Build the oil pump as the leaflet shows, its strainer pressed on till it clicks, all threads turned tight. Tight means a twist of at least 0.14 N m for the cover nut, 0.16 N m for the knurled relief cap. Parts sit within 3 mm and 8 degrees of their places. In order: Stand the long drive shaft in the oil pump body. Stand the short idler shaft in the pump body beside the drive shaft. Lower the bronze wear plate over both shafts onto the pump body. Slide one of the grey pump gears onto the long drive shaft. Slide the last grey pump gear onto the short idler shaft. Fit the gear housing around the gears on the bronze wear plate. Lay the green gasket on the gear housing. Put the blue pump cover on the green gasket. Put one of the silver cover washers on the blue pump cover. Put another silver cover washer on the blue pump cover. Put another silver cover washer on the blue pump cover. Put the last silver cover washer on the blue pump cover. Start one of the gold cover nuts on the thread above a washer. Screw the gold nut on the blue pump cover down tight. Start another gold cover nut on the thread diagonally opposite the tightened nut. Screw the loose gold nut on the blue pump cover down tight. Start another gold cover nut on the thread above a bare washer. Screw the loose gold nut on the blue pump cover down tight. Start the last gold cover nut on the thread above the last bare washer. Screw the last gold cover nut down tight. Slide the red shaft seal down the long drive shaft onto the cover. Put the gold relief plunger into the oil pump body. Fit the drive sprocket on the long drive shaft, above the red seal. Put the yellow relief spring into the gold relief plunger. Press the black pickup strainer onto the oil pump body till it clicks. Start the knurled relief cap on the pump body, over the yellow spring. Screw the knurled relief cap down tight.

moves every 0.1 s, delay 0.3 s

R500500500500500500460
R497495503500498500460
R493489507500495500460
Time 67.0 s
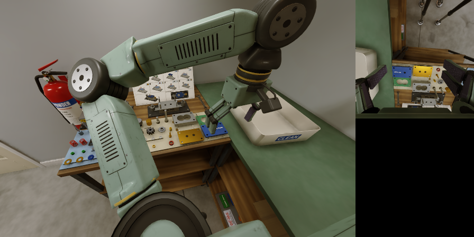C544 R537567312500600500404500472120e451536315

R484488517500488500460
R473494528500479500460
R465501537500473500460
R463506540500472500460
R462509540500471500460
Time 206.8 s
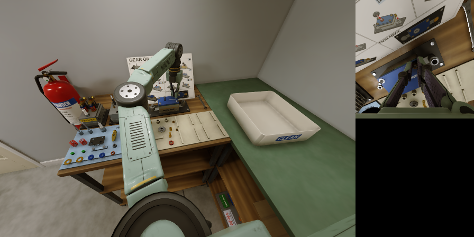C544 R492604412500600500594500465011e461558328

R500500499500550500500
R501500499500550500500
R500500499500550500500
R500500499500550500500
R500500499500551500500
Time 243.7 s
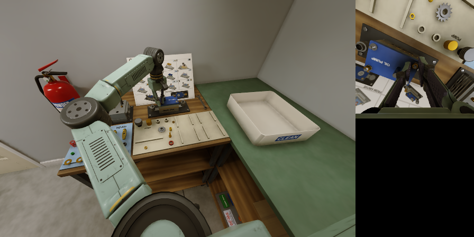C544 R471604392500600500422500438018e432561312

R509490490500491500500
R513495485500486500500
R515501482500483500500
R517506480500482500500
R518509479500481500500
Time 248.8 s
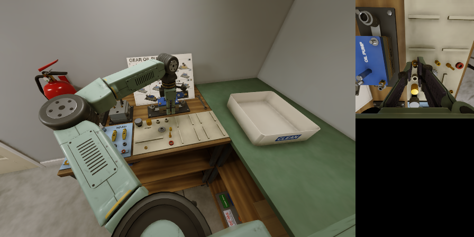C544 R487605375500600500531500405012e429554306

R493492514501454501500
R493493514500455500500
R492494514500455500500
R492494513501455500500
R493494513501455500500e507498505
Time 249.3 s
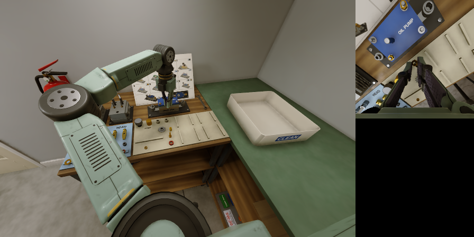C544 R483599382500600500592500461012e433547307

R493495513500456500500e506505508
R492497514500455500500e508502508
R492497514500455500500e509497506
R492497513500455501500
R493497513500455501500
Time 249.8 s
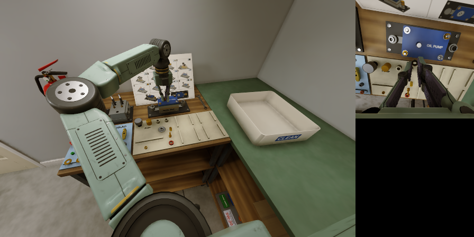C544 R478596390500600500591500542012e437545310

R493498513501456500500
R493499514501455500500
R492500514500455500500
R493501514500455500500
R492502513500455501500
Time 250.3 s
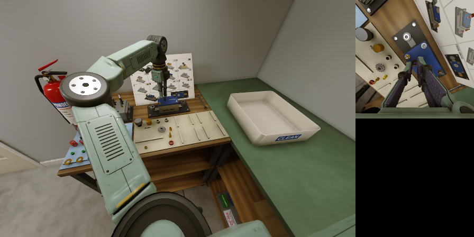C544 R474594397500600500529500596012e443543313

R493503513500457500500
R494505512501461500500
R495507509501470501500
R497509505500482500500
R499508502500491500500
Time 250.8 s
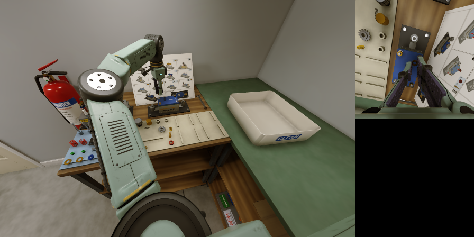C544 R470595404500600499454500589012e449543317

R499505501
hold
hold
hold
hold
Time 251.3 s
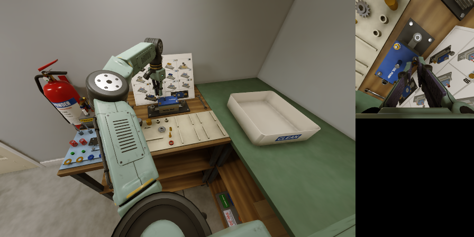C544 R469599407500600500423500564012e451545319

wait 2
R500502500
R500504500
R499507500500499500500
R499508500
R500508500
R501508500500504500500
